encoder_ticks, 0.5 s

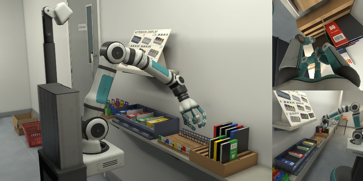R joints 3 12 109 -39 55 95, 570 -160 175, 13 -53 -84, 20 -82 54, 38, tips 0 -25 147, -15 4 117, 17 23 146, -16 23 146, 20 7 90. Torso joints 559. Base. Camera -465 -1173 637, 54 82 -19, 84 -55 -2
2087,2186,3289,1603,2676,3125,38,0,-25,147,-15,4,117,17,23,146,-16,23,146,20,7,90,559,0,0,2048

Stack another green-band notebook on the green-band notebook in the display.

2277,2272,3106,1776,2745,2954,38,0,-25,147,-18,5,112,17,23,146,-16,23,146,20,7,94,559,0,0,2048
